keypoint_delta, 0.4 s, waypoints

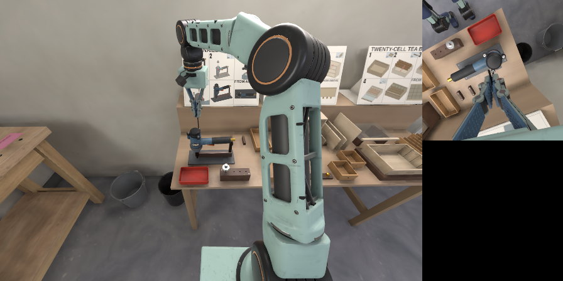R -60 365 549, 1 100 -1, -99 1 17, 3. Base. Camera 1472, 0 70 72, 100 0 0

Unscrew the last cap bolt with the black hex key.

R502502502493500515511500484 B500500500
